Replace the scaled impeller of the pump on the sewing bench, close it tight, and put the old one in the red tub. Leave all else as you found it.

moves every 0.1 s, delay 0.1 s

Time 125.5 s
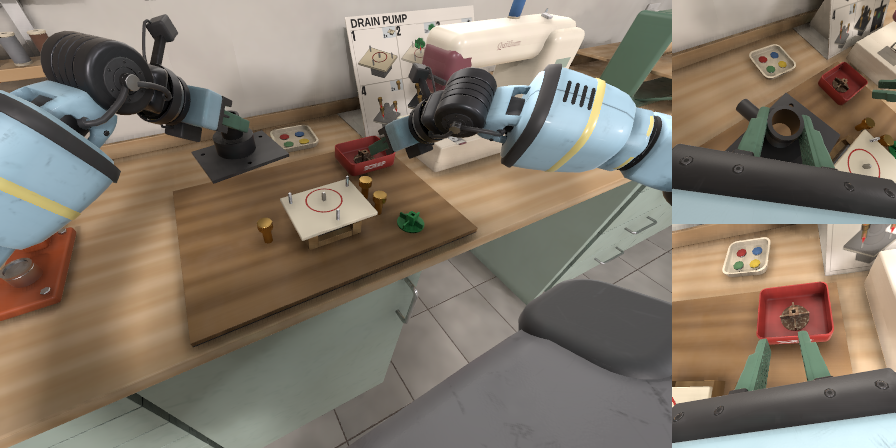C545 R524582382457567560581499559034e616548312 L457559371532560574592500461035e414554263 E471545

R516502450499493499500
R516501450500493499500
R516502450500493500500
R515505455499493500500
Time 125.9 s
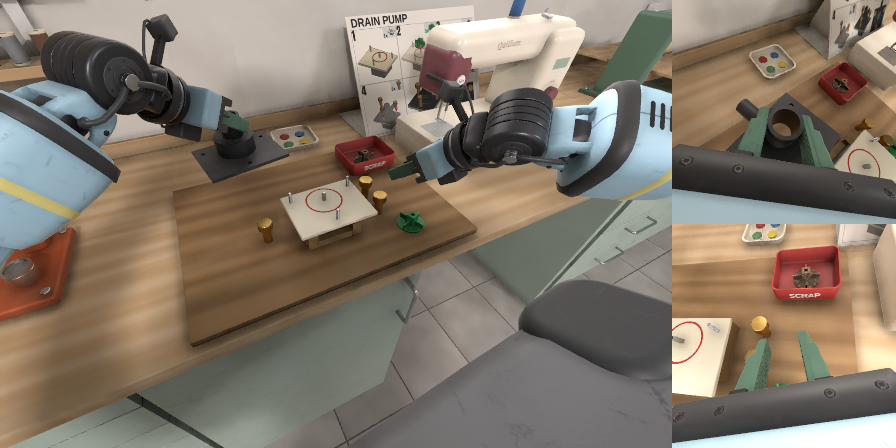C545 R531582361451567556575499567034e628546298 L457559371532560574592500461035e414554263 E471545

R512512463499494500500
R508517475499496500500
R503517489
R501512498
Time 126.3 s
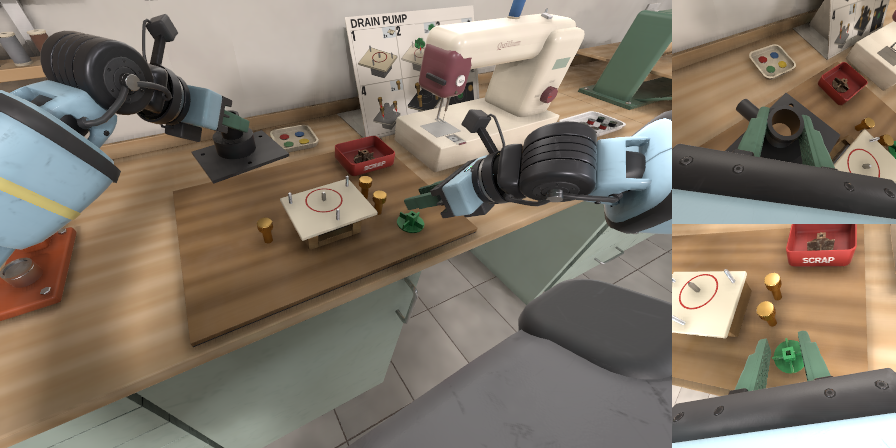C544 R535588350448568552571499571034e634544290 L457559371532560574592500461035e414554263 E471545

R500507500
hold
hold
hold
R499506503500499500494
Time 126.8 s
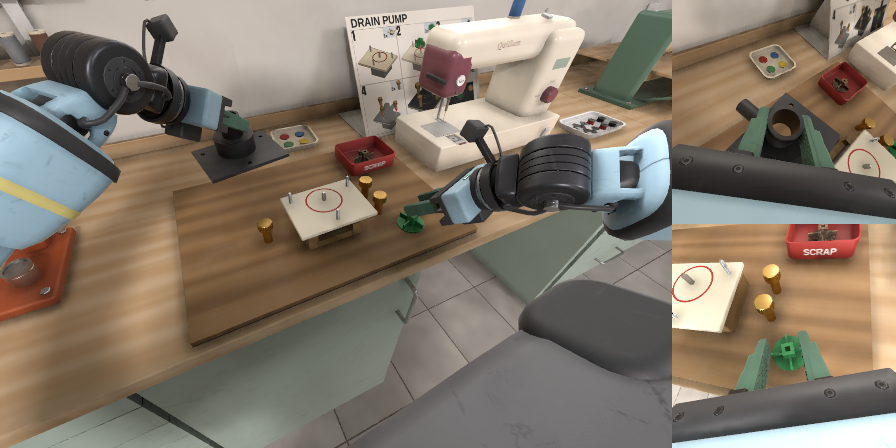C545 R535589350448568552571500571034e634544290 L457559371532560574592500461035e414554263 E471545

R498511504
R498513503
R499511501
R500507500
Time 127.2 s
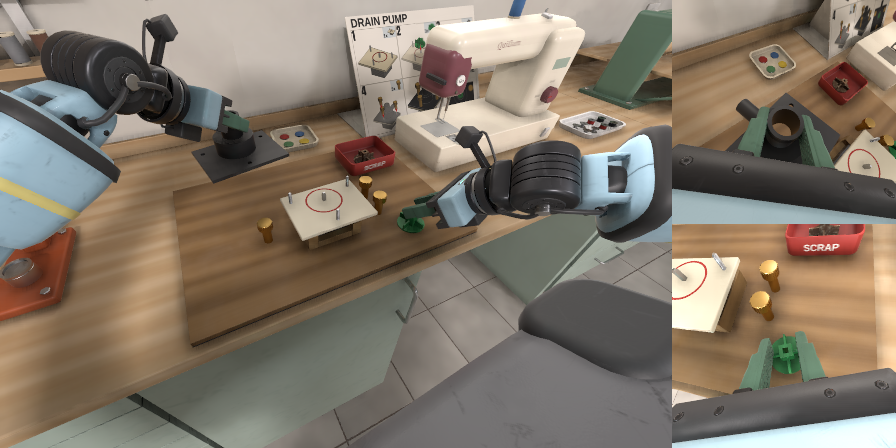C545 R534593351448568551570500572028e633545291 L457559371532560574592500461035e414554263 E471545

hold
hold
R500500500500500500480
hold
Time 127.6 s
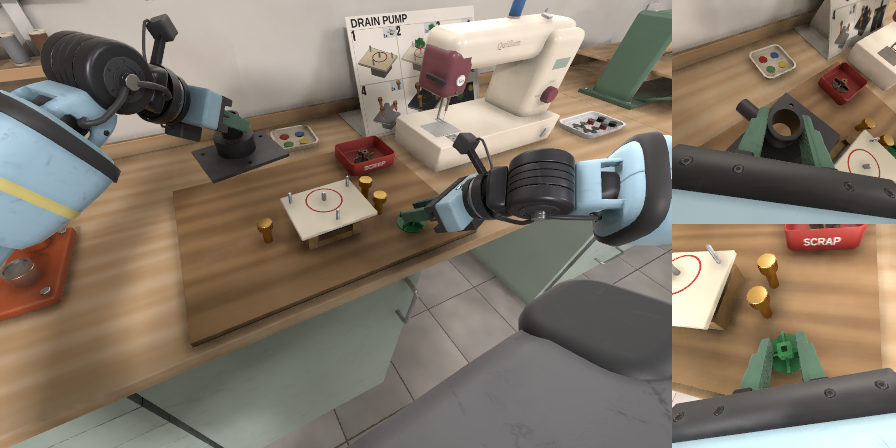C545 R534595351448568551570500572027e633545291 L457559371532560574592500461035e414554263 E471545

hold
hold
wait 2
R500488500
R500474500
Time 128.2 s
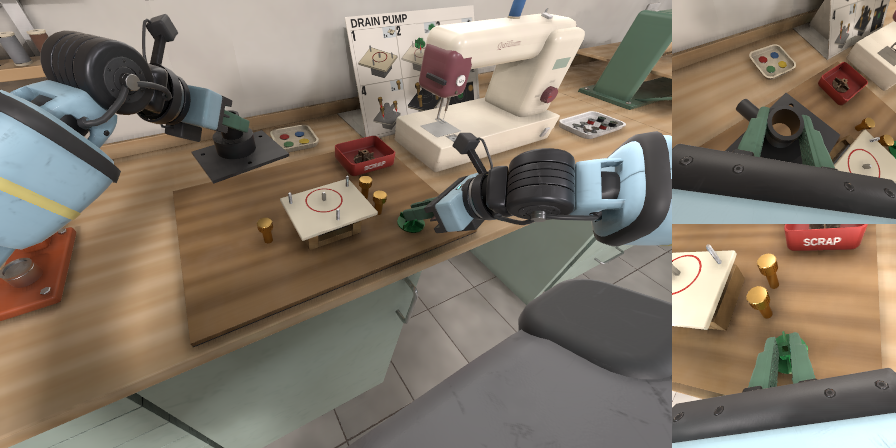C545 R534593351448568551570500571015e633545291 L457559371532560574592500461035e414554263 E471545

R499459499
R495452499
R482456499499504499500
R467466500499508499500
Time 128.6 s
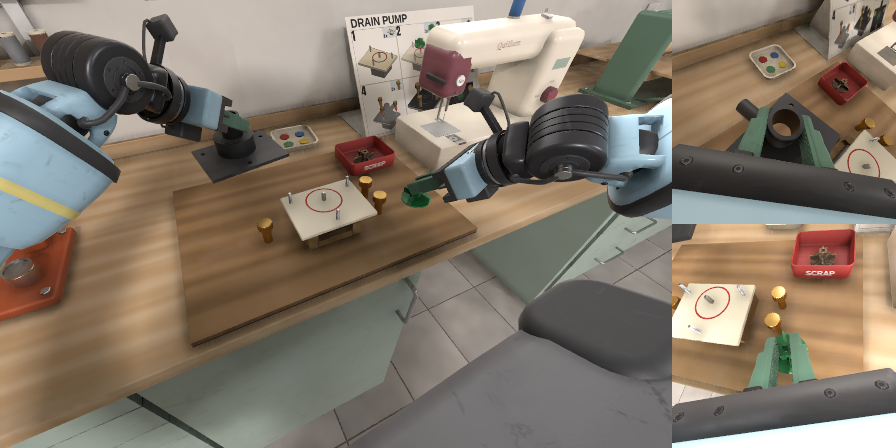C544 R533577351448568552571500571015e633544291 L457559371532560574592500461035e414554263 E471545

R455481501500510500500e457501552
R449494502500512500500e446499554
R447499502500513500500e437499552
R447501501500512500500e433500545
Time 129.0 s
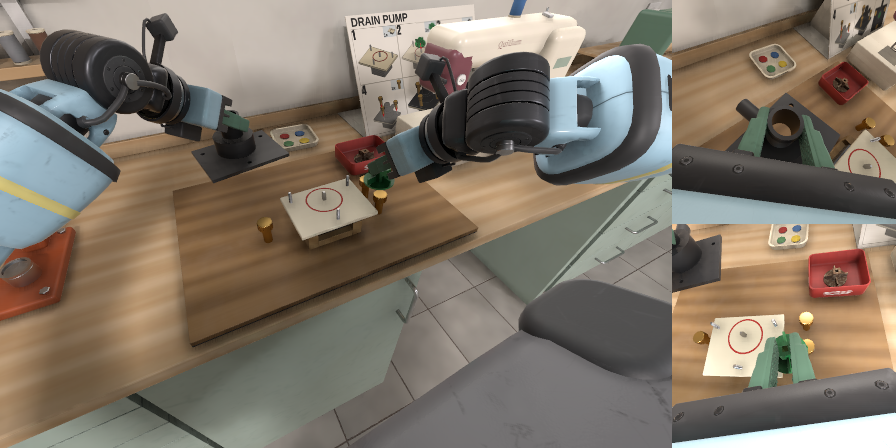C545 R513570351457569558581500559015e616544311 L457559371532560574592500461035e414554263 E471545

R452502500500511499500e437500535
R460502500500509500500e446498523
R476508499500506500500
R491514500
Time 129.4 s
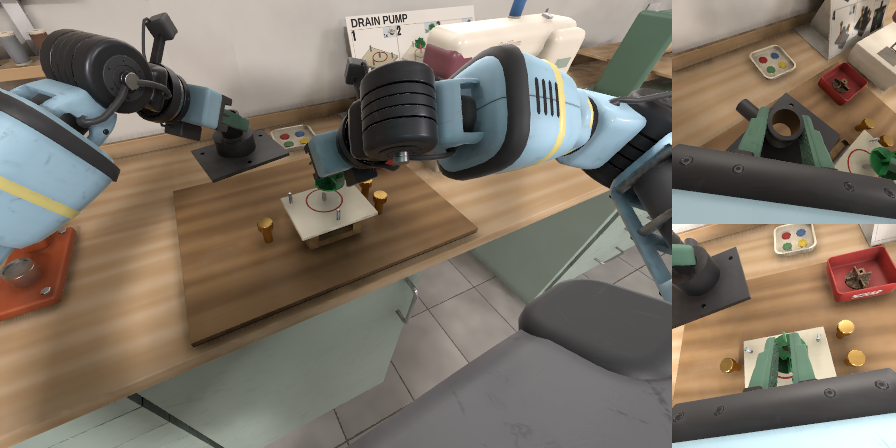C545 R494571352467569564589500546015e590545327 L457559371532559574592500461035e414554263 E471545

R499510500
hold
hold
R500500500
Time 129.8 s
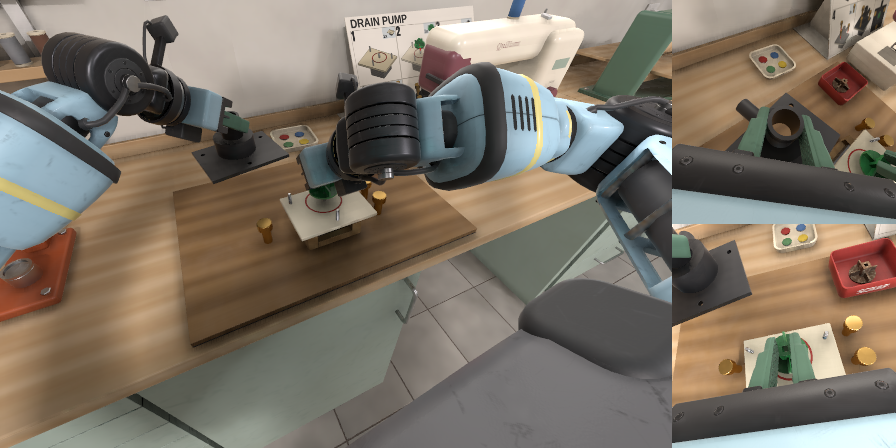C545 R493575352468569564589500545015e586546328 L457559371532560574592500461035e414554263 E471545

hold
R500502500
R499504500
R499506500
R500506500
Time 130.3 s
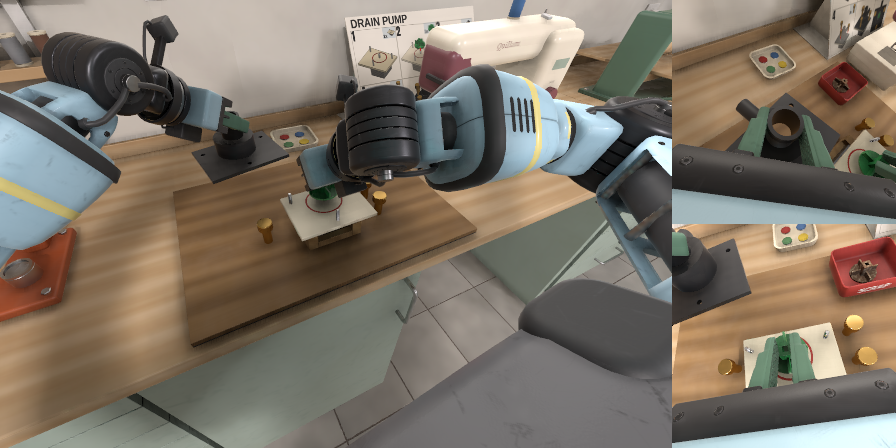C545 R493575352468570564589500545015e586547328 L457559371532560574592500461035e414554263 E471545

R501505500
R500505500501500500500
R500505500
R500505500
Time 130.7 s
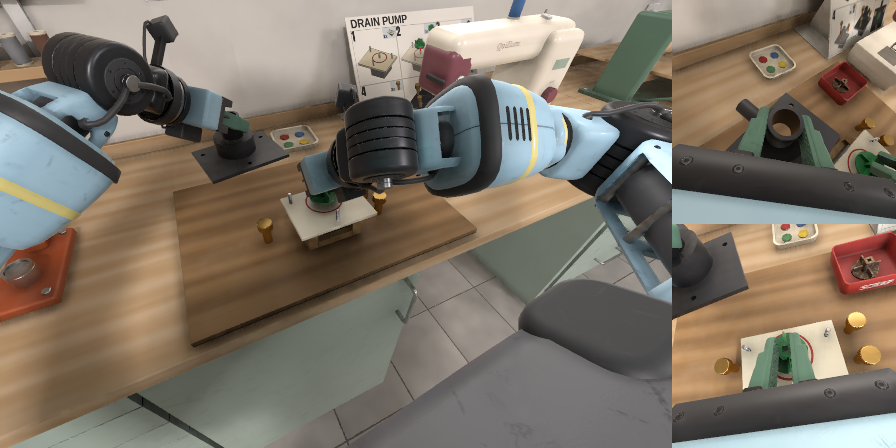C545 R493578352468569565589499545015e587548328 L457559371532560574592500461035e414554263 E471545

R500505500
R500506500
R500505500
R500505500
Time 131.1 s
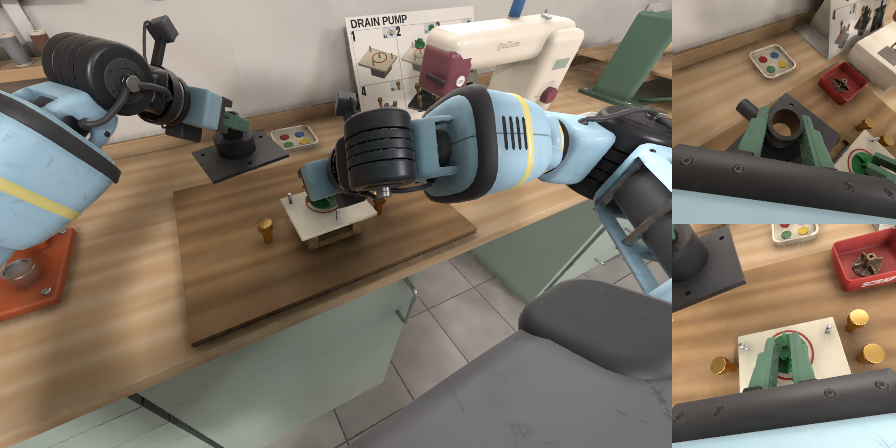C545 R493580351468569565589499545015e587549328 L457559371532560574592500461035e414554263 E471545

hold
R500500500
hold
hold
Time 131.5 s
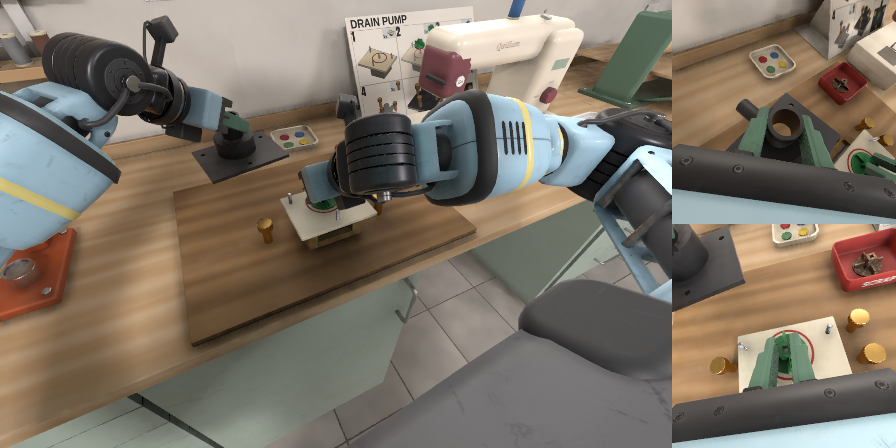C544 R493580351467568565589499545015e587549328 L457559372532560574592500461035e414554263 E471545

hold
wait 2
R500501500500500500515
hold
hold
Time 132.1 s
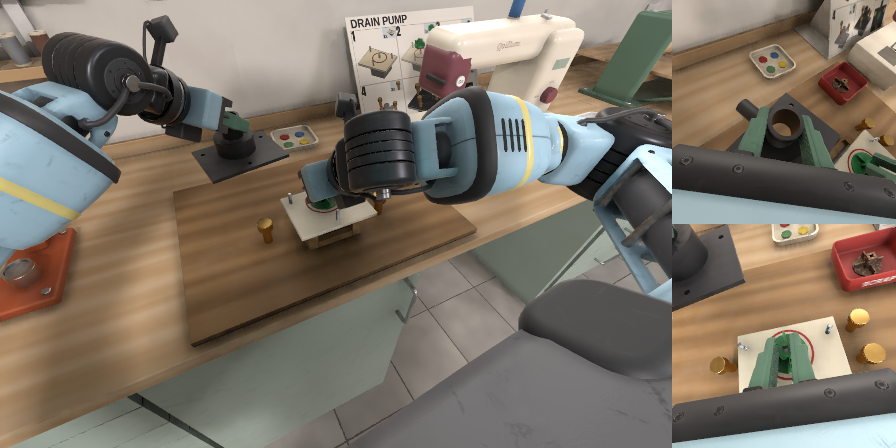C545 R493580351468569565589499545026e587549328 L457559371532560574592500461035e414554263 E471545

hold
R500497500
R501486499
R505477499498500500510 L502500499
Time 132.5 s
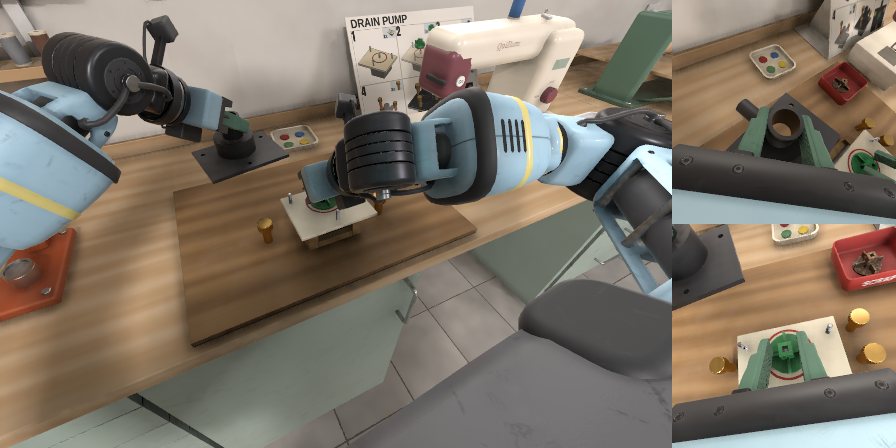C545 R493580351468569565589499545030e587548328 L457559371532560574592500461035e414554263 E471545

R519478504493500497500 L510500495500501500500
R534487510488499494500 L521501490500503500500
R543497516486498492500 L534501485500504500500
R546505519485497490500 L543501481500505500500
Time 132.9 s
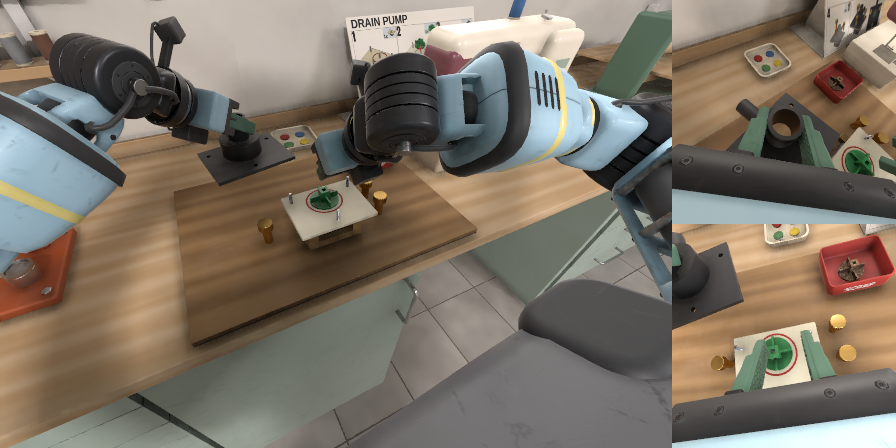C545 R503572354472578556589499546040e596544324 L463560369534559573591500458035e415556263 E471545

R546507519484496489500e524495488 L546502479500506500500
R545507518484495490500e520494489 L546502478500506500500
R543506517485493490500 L546502478500506500500
R539505516488490490500 L545502480499506500500
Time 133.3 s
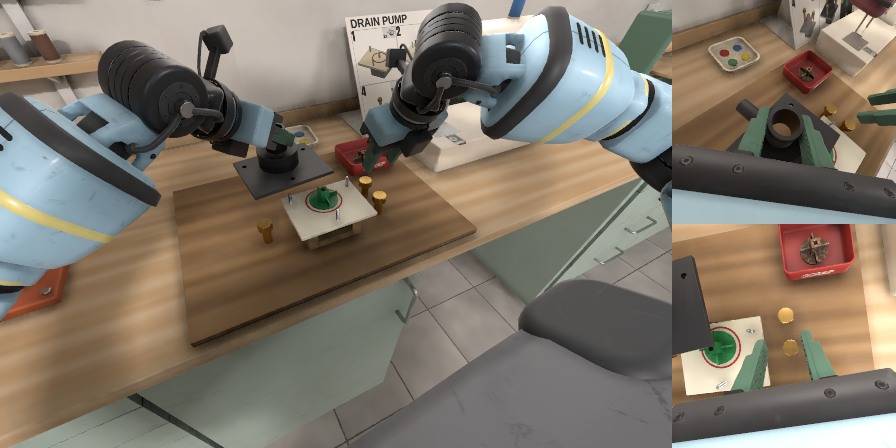C545 R520575362481591537586497551040e603543320 L480560360539559571588500452035e417557264 E471545

R528504512492486491500 L537504483499505500500
R517503507496485492500 L527507487500504500500
R508502503498490495500 L513511493
L504511498
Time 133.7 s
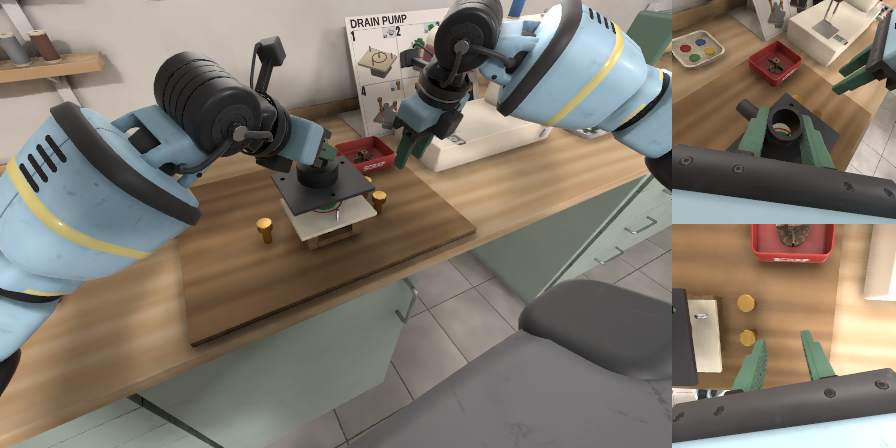C545 R533577367488597522574494567040e605543319 L496562353543560567584500446035e421559265 E471545

L501507500
hold
L500500499
hold
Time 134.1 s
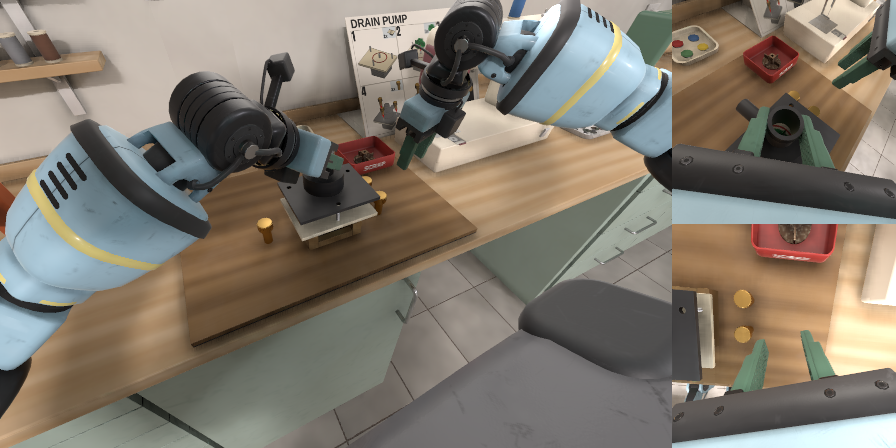C545 R534577367489597521572493569040e605543319 L498565352544560567584500445035e422561265 E471545

hold
hold
L500502501
L500505501500500499500
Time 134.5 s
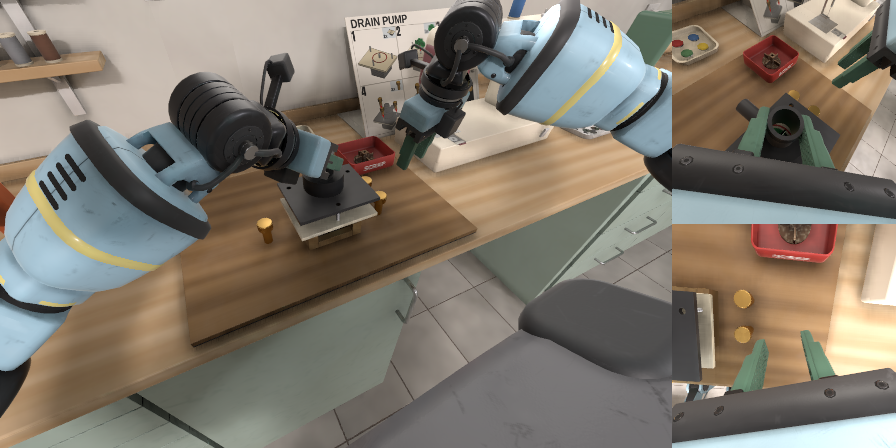C545 R534577367489597521572493569040e605543319 L497566352544560567584500445035e422561265 E471545

L500506500
L499506500
L500506500
L500506500
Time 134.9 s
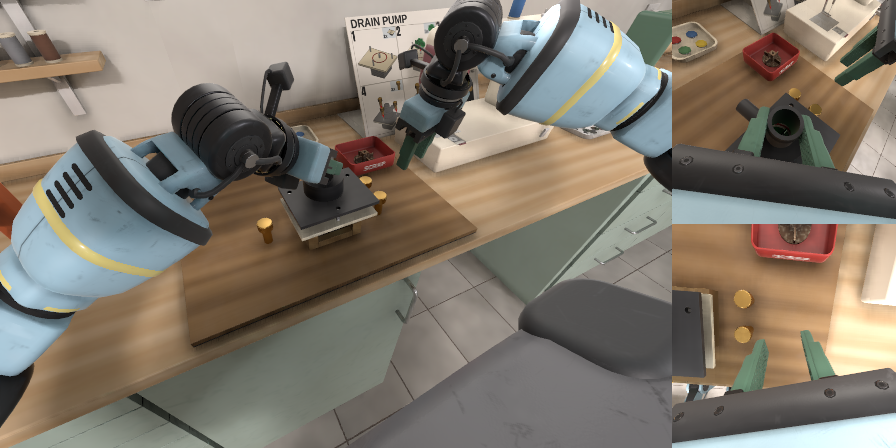C545 R534577367489597521572493569040e605543319 L497568352544559567584499445035e421563265 E471545

L500505500
L500505500
L500505500
L500506500
